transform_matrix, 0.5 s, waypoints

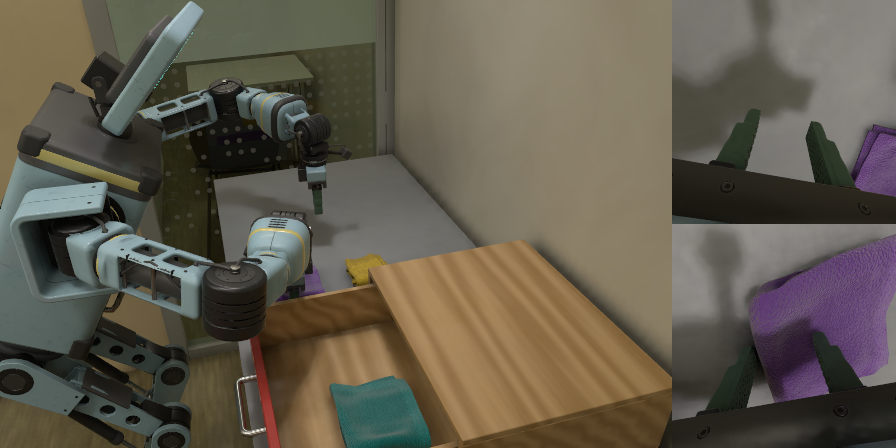R 445 -157 30, 1 25 -97, 10 96 25, 56. L 568 107 105, 0 0 -100, -15 -99 0, 46. Base. Camera 315 -1183 793, 20 85 -50, 97 -25 -5
right matrix: -0.995 0.099 0.012 0.445 0.099 0.964 0.247 -0.157 0.013 0.247 -0.969 0.030; gripper: 0.056
left matrix: 0.988 -0.154 -0.003 0.568 -0.154 -0.988 -0.003 0.107 -0.002 0.003 -1.000 0.105; gripper: 0.046
base: 0.000 0.000 0.000

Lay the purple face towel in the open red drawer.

right matrix: -0.995 0.099 0.012 0.444 0.099 0.964 0.247 -0.156 0.012 0.247 -0.969 0.020
left matrix: 0.989 -0.151 -0.003 0.568 -0.151 -0.989 -0.004 0.107 -0.003 0.005 -1.000 0.105
base: 0.001 0.001 0.000
